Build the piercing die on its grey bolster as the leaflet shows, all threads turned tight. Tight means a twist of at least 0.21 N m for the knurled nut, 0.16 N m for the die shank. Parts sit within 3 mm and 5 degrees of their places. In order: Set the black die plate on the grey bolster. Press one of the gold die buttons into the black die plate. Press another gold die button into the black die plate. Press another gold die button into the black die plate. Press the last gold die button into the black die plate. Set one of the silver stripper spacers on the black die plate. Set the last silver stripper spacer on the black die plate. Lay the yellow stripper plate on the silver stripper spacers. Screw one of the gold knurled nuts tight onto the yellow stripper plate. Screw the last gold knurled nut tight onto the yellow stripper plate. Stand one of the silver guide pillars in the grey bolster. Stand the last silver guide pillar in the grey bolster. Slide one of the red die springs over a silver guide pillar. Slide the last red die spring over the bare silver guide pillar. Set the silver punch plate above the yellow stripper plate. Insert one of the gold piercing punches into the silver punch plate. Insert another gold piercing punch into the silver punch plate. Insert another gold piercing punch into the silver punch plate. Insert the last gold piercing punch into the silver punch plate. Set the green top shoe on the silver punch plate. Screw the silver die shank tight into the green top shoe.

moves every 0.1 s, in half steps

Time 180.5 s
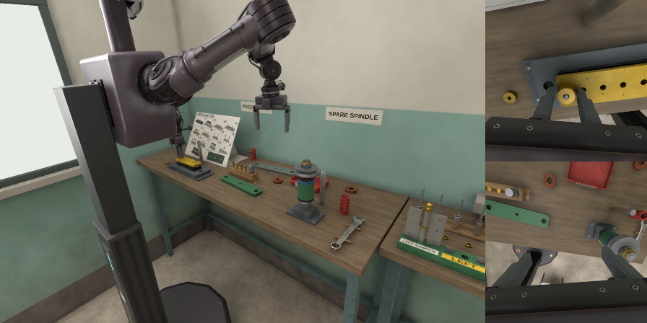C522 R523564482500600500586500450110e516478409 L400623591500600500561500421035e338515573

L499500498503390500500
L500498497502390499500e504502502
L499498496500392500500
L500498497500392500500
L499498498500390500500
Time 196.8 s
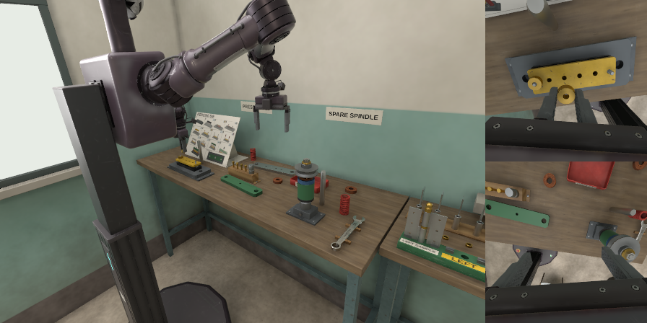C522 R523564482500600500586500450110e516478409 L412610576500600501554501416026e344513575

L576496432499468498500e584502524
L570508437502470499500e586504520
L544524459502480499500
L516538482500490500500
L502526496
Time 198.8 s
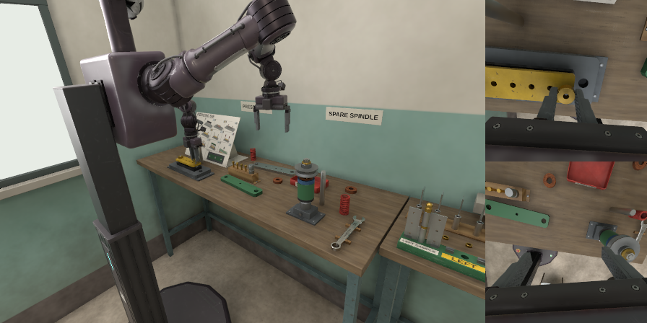C522 R523564481500600500586500450110e516478409 L427621564500600500571500430026e362518579

L499510498
L499506498
hold
hold
L499500498500538500500
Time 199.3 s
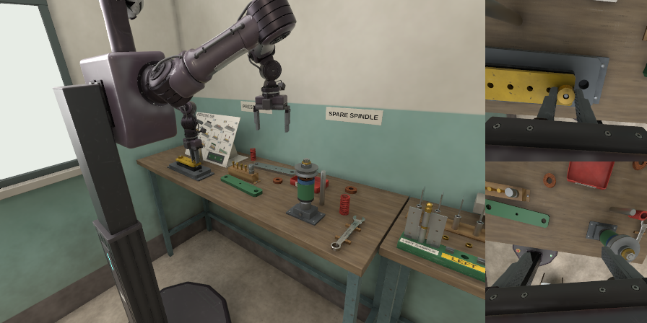C522 R523564481500600500586500450110e516478409 L427622564500600500571500429026e362519579

L499500498500578500500
L499500498500592500500e513484503
L499500498500592500500
L497500500500592500500
L497500500502592499500
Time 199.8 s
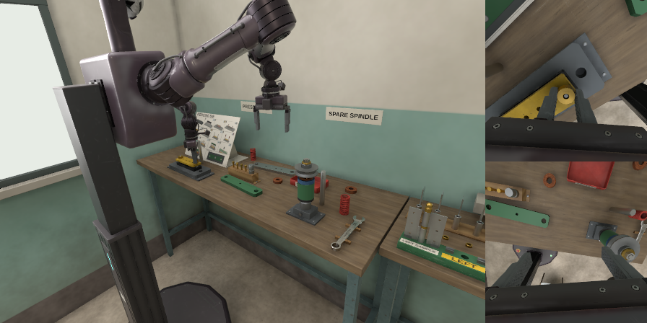C522 R523564481500600500586500450110e516478409 L427622563501600500498500400026e364515580

L497500500503592500500
L497500500501592502500
L498500501501592502500e515484503
L498500501500592500500
L498500501500592500500
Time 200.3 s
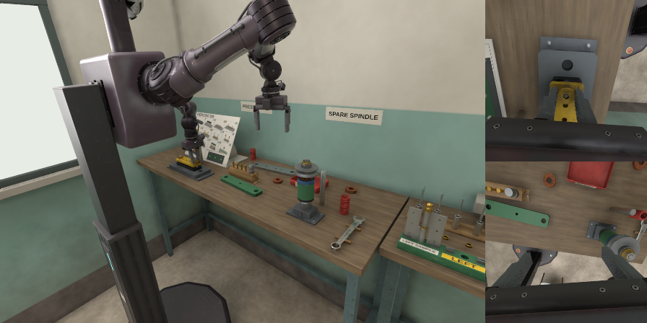C522 R523564481500600500586500450110e516478409 L427622563500600500422500438026e366512580

L498500501501586502510
L498500501501560502509
L498500501500530500500
L498500501500506500500
L499498498500482500500e507498502
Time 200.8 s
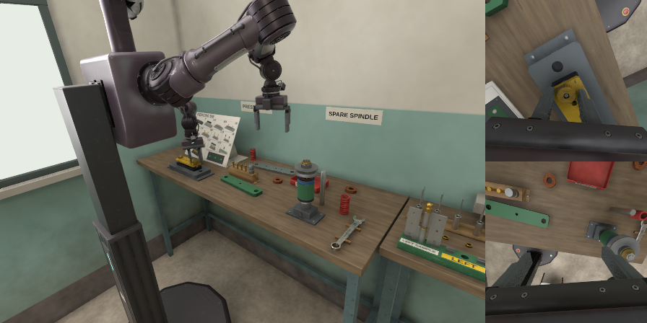C522 R523564482500600500586500450110e516478409 L427623564500600500402500479035e367511580

L499496498502444499500
L499496498502410499500
L497500497499394498500
L497500497499392498500
L497500500500392500500e496510501
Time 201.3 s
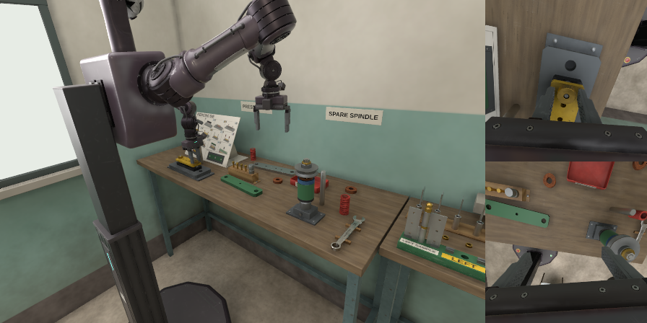C522 R523564481500600500586500450110e516478409 L426622563500600500447500415035e365514580

L500498500500392500500
L499498498500392500500
L499500498499390498500
L499500498499390498500
L496498498500392500500e499512498
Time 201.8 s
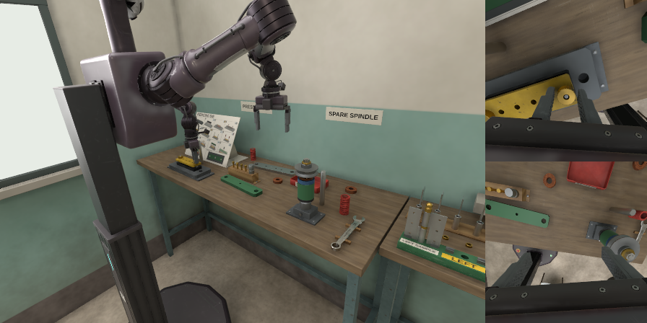C522 R523564481500600500586500450110e516479409 L427622564501600500546499411035e362518579

L499498498500392500500
L499500498502392499500
L499500498502392499500
L499498498499392498500e502506499
L499498498499390498500
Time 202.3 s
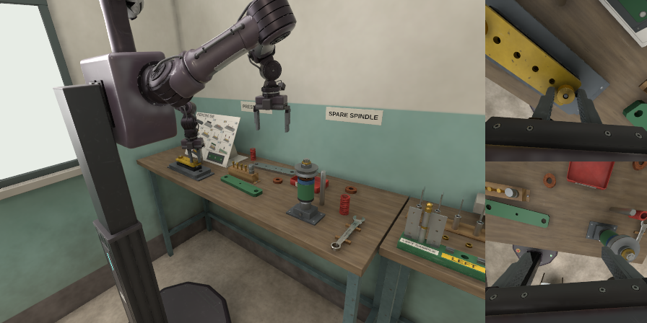C522 R523564482500600500586500450110e516478409 L427622564501600500600499493035e361521579

L499498498500390500500
L497500500500392500500
L499500498500392500500
L499498498499392498500
L499498498499392498500e502506499
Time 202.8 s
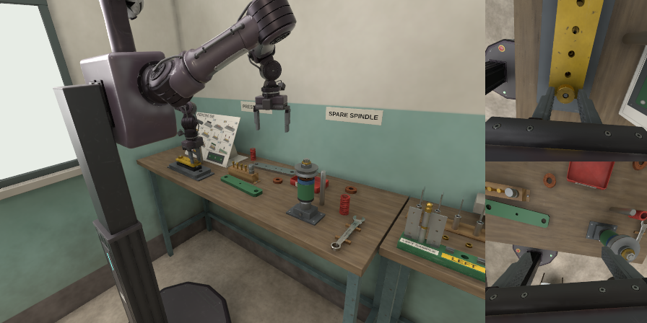C522 R523564482500600500586500450110e516478409 L427622564501600501558499582035e360525578

L497500500500390500500
L499498498500390500500
L499498498500392500500
L499500498499392498500
L499500498499392498500e500510497
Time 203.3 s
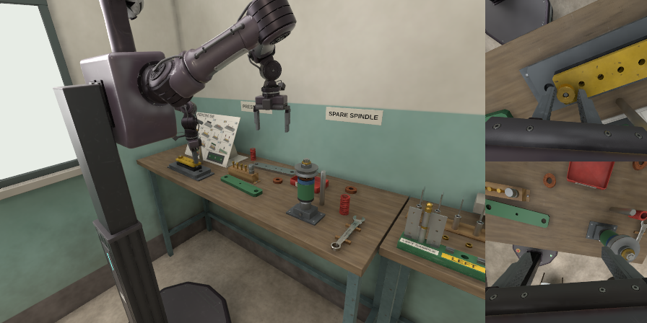C522 R523564482500600500586500450110e516478409 L427622564500600500459500591035e359528577

L497498500500398500480
L499498498500430500500
L497500497500464500500
L497500497500486500500
hold
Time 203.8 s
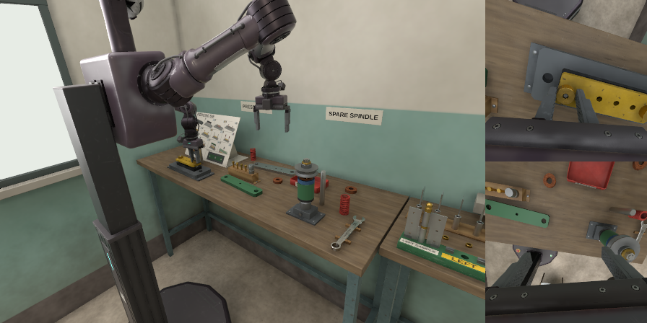C522 R523564482500600500586500450110e516478409 L427622563500600500417500556027e358529577

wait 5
L497496500
hold
hold
L496496501502546499500
L496498501502592499500e508486504
L496498501501608502500
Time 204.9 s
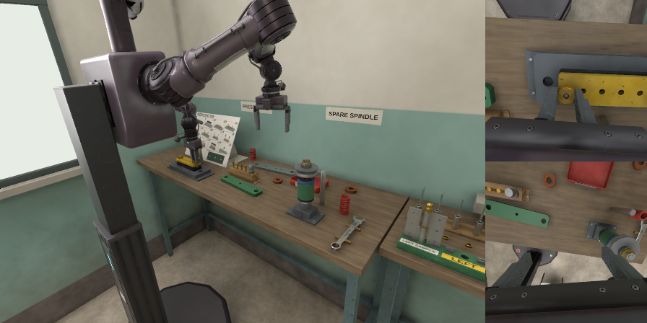C522 R523564481500600500586500450110e516478409 L427622564501600500433500574025e358528577

L496498501501608502500
L496498501501610502500
L496498501501610502500
L496498501503610500500e513488503
L496498501503610500500
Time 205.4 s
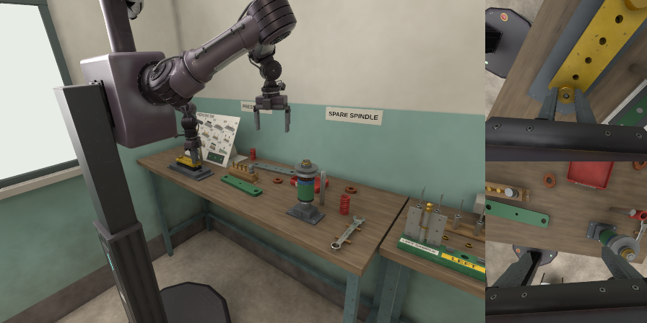C522 R523564481500600500586500450110e516478409 L427622563501600500538500593025e359525578

L496498501503610500500
L496498501503610500500
L497498503503610500500e509482505
L497498503503610500500
L497498503503610500500
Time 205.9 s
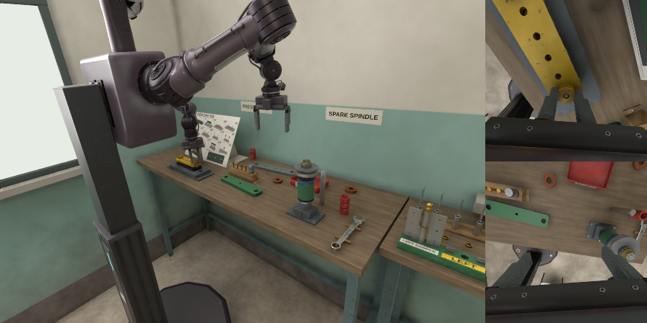C522 R523564481500600500586500450110e516478409 L426622563500600499599500515025e361521579

L497498503503610500500
L497498503503610500500
L497498503502610499500e510484502
L497498503502610499500
L498498501502610499500
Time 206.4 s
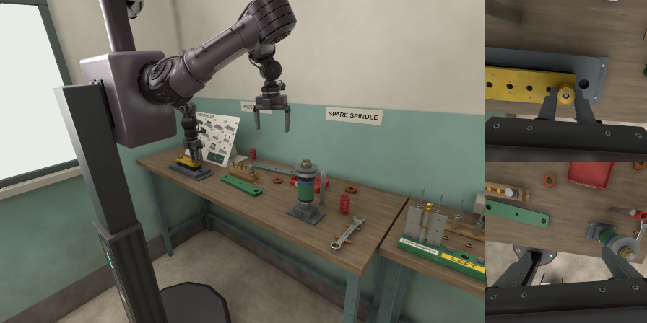C522 R523564481500600500586500450110e516478409 L426623563500600499571499430025e362518579

L498498501502610499500
L498498501502610499500
L498498501502608499500e513482503
L498498501502608499500
L498498501502610499500
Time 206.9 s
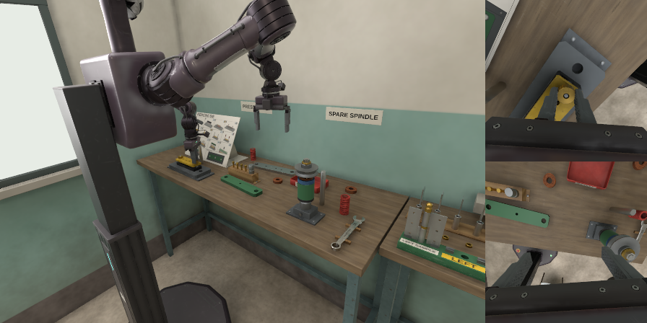C522 R523564481500600500586500450110e516479409 L426623563500600500467500406025e365515580

L497498500502610499500
L497498500502610499500e516480500
L497498500502604499510
L497498500502570499500
L497498500503534500500
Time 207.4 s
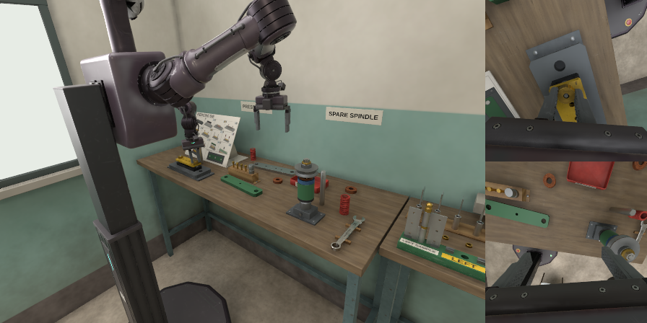C522 R523564481500600500586500450110e516479409 L426623564500600500405500469026e367511580

L497496500502506499500
L499498498500482500500
L499498498500444500500
L499498498500410500500
L497500500499394498500
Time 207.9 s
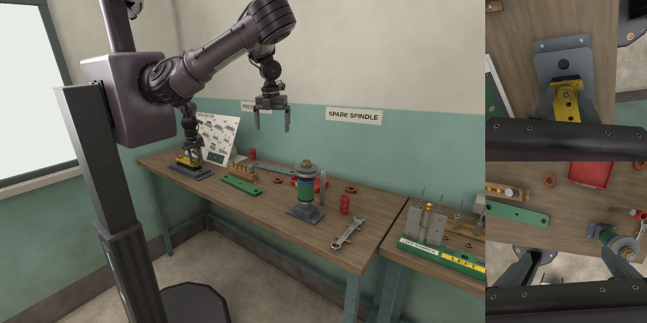C522 R523564482500600500586500450110e516479409 L426622564500600500421500438035e366512580

L497500500500392497500e493514498
L499498498500392500500
L500498497500392500500
L499500498500390500500
L499500498499392498500
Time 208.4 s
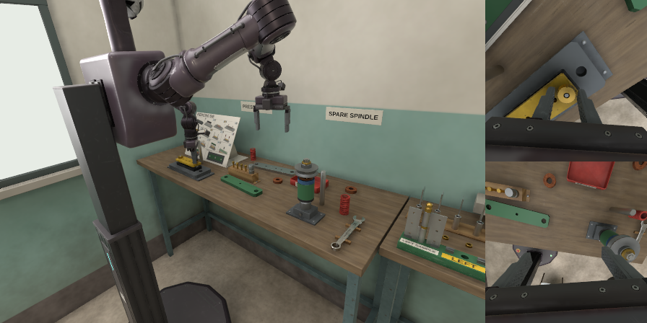C522 R523564482500600500586500450110e516478409 L426622564500600500502500400035e363517580

L497498500500392497500e496510498
L497498500502392499500
L499498498500392500500
L497500497499390498500
L499500498500392500500
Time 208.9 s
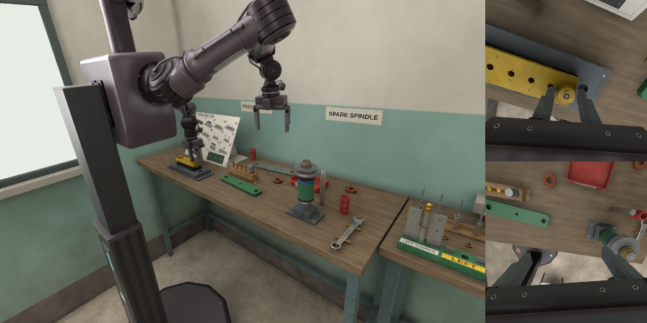C522 R523564481500600500586500450110e516479409 L426622564501600501591499460035e361520579

L499498498500392500500e502510499
L499498498499392498500
L497500500499392498500
L497500500500390500500e502510499
L499498498500390500500
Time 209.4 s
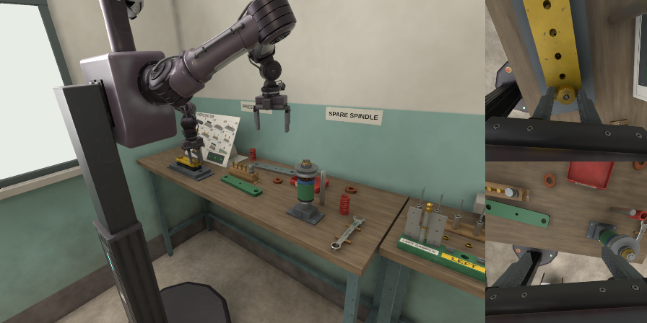C522 R523564482500600500586500450110e516478409 L426622564501600501582499558035e360523578

L500498497500392500500
L499500498500392500500
L500498500499392498500e502508499
L497498500499392498500
L497498497500392500500
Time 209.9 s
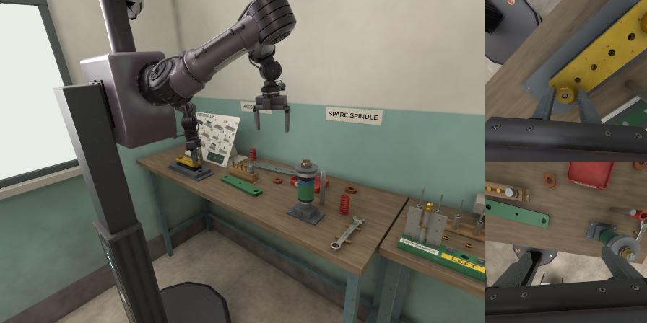C522 R523564481500600500586500450110e516479409 L426622564500600500493500600035e359526578

L497500497500390500500
L499500498500390500500e502508499
L499498498500398500480
L499498498502430499500
L499500498502464499500
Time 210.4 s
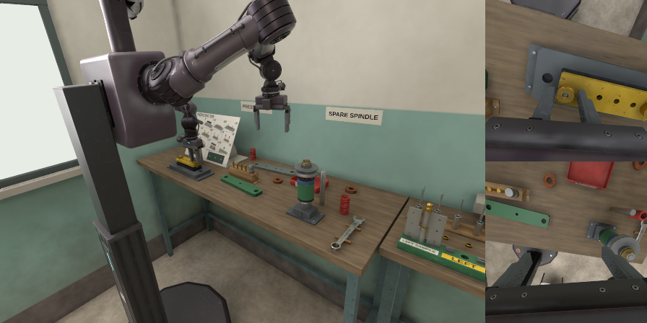C522 R523564482500600500586500450110e516478409 L426622564500600501417499556035e358529577

L499500498499486498500
L497498500
hold
hold
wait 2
L496498501500544500500
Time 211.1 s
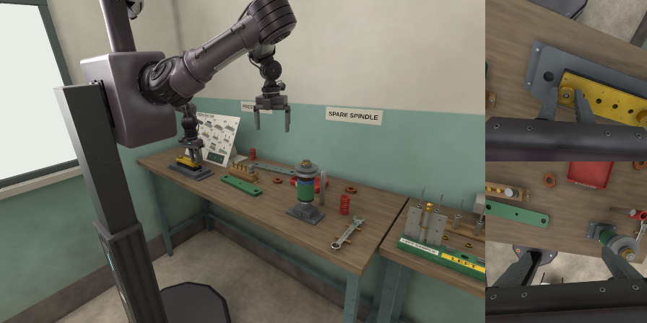C522 R523564481500600500586500450110e516478409 L426622563500600500413500550025e358529577

L496498501501586502500
L496498501501602502500e509486505
L496498501501604502500
L496498501501604502500
L496498501501604502500
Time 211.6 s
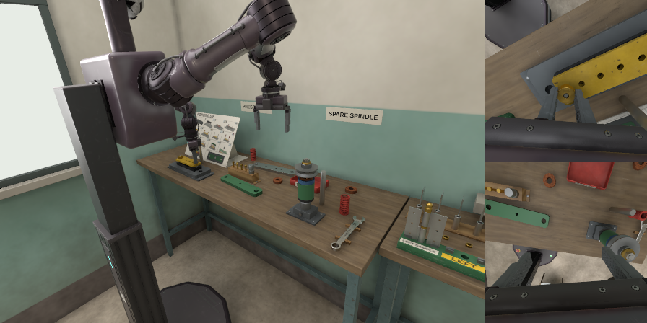C522 R523564481500600500586500450110e516478409 L427622563501600500485500599025e358526577

L496498501503604500500
L496498501503604500500e511486504
L496498501503604500500
L496498501503604500500
L496498501503602500500
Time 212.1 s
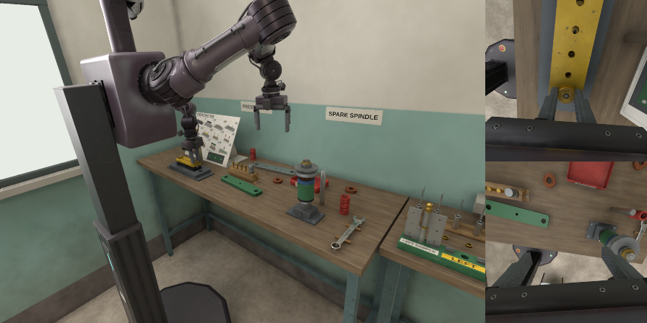C522 R523564481500600500586500450110e516479409 L426622563501600500573499568025e359524578

L496498501503602500500
L496498501503604500500e513488503
L496498501503604500500
L496498501503602500500
L496498501503602500500e513486503
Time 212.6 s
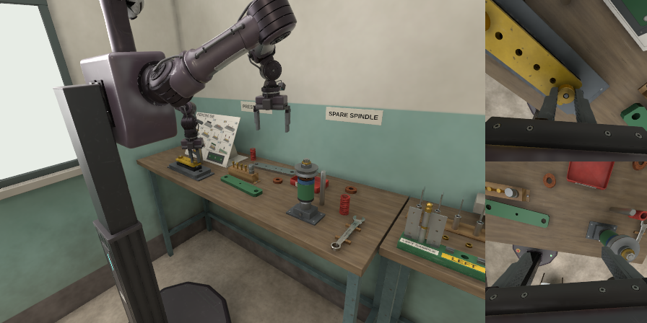C522 R523564481500600500586500450110e516478409 L426623563501600500598499478025e361521579

L496498501503604500500
L496498501503604500500
L496498501501604502500
L496498501501602502500e515484503
L497498500501602502500
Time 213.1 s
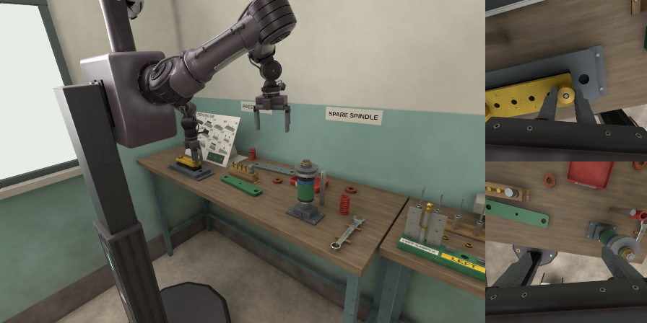C522 R523564481500600500586500450110e516478409 L426623563501600500537500407025e363517579

L497498500501604502500
L496498501503604500500
L496498501503602500500
L496498501501602502500e517484502
L496498501501602502500
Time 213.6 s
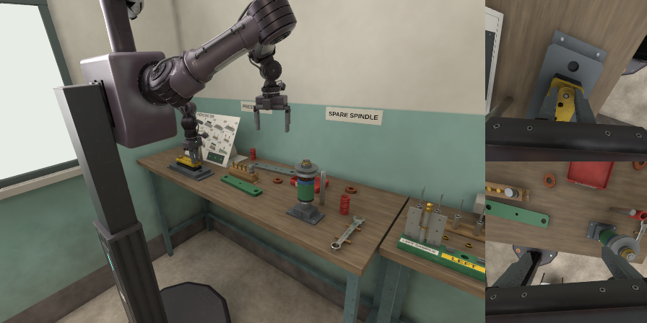C522 R523564481500600500586500450110e516479409 L426623563501600500453500412025e365514580

L497498500503602500500
L496498501503596500510
L496498501501568502500e514488501
L496498501501534502500
L496498501502506499500
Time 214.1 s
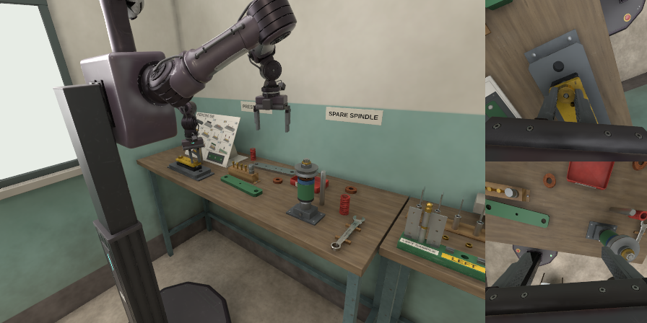C522 R523564481500600500586500450110e516478409 L426623564500600500404500473032e367511580

L497498500502482499500
L499500498500444500500
L499500498500410500500
L499500498500394500500e497514500
L499500498499390498500
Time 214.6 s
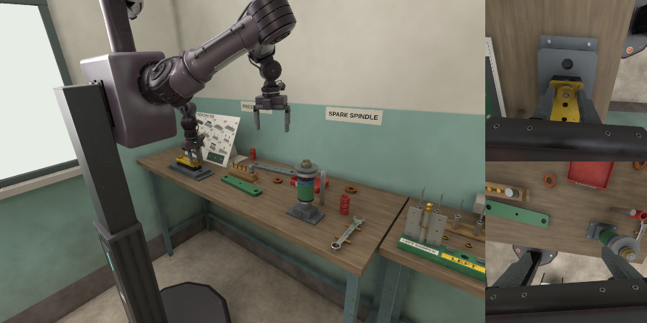C522 R523564482500600500586500450110e516478409 L426623564500600500435500424035e365513580

L499498498499392498500
L499498498500392500500
L499498498500392500500e500508500
L499500498500390500500
L499500498500390500500
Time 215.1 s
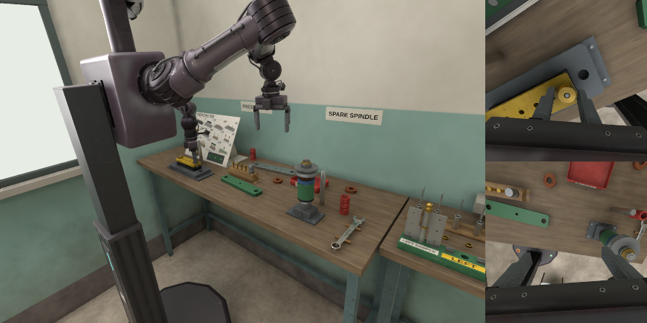C522 R523564481500600500586500450110e516479409 L426623564500600500532500405035e363517580

L499498498502392499500
L499498498502392499500
L499500498499392498500
L497500500499392498500e499508498
L497498500500392500500
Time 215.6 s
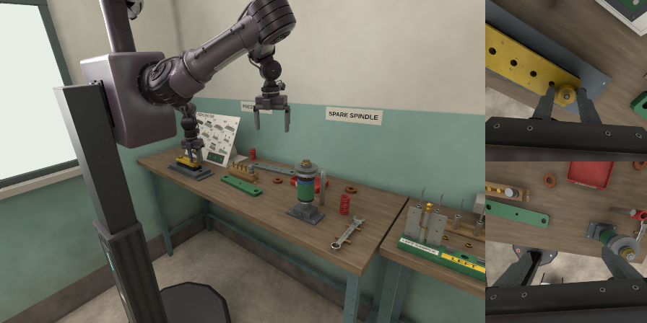C522 R523564481500600500586500450110e516478409 L426623564501600500595499469035e361521579

L499498498500392500500
L499500498500392500500
L499498498500390500500
L499498498500390497500e499506498
L497500500502392499500
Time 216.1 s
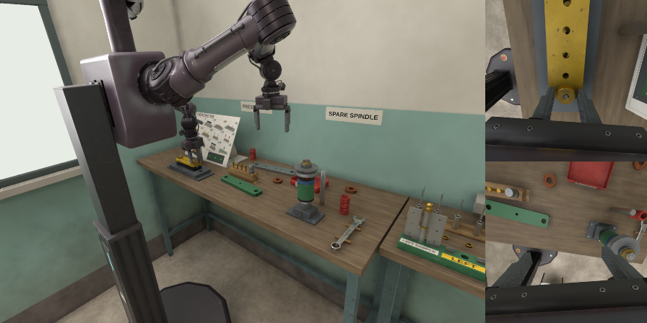C522 R523564482500600500586500450110e516478409 L426623564501600501568499573035e359524578

L499500498500392500500
L499498498499392498500
L499498498499392498500
L499498498499392498500
L499500498500392500500e504508499
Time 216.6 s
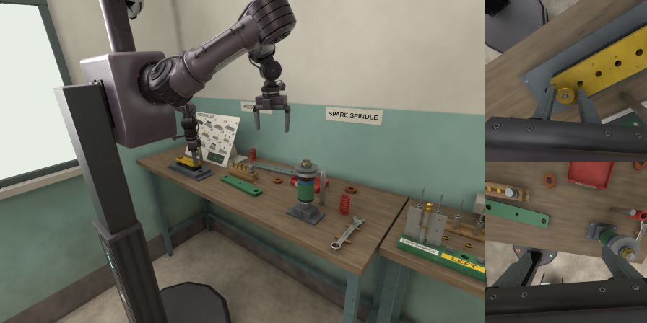C522 R523564482500600500586500450110e516478409 L426623564501600501473500596035e358528577

L499500498500390500500
L499498498500396500480
L497498497499430498500
L497498497499466498500
L499498498500486500500
